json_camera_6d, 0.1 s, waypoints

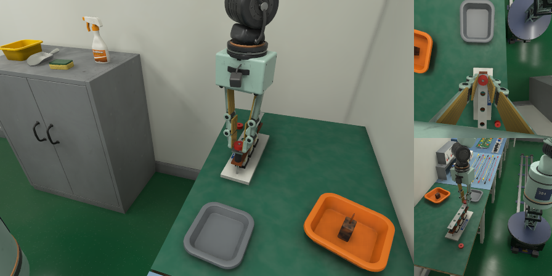R 90 7 719, 0 83 56, -86 -28 42, 30. Base. Camera 543, 0 -83 -56
{"arm": {"position": [0.090, 0.007, 0.719], "rotation": [-0.510, 0.481, -0.713, -0.860, -0.281, 0.425], "gripper": 0.030}, "base": [0.000, 0.000, 0.000]}

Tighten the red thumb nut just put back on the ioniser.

{"arm": {"position": [0.091, 0.006, 0.719], "rotation": [-0.825, 0.316, -0.468, -0.565, -0.459, 0.686], "gripper": 0.040}, "base": [0.000, 0.000, 0.000]}
